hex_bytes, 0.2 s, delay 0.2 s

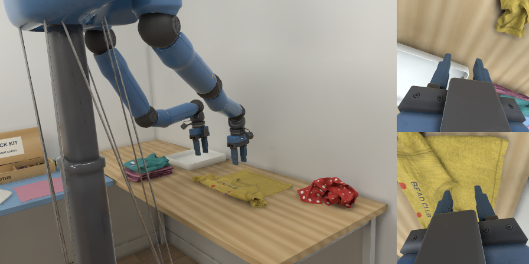R 151 475 1597, 2 100 3, 75 -3 66, 44. L -17 465 1763, 5 100 -5, -67 0 -74, 45. Base. Camera 1368, -1 20 98, 100 7 0

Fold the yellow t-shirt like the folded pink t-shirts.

6B67DF81B82480D8FD87F80080080080080080085F800800800
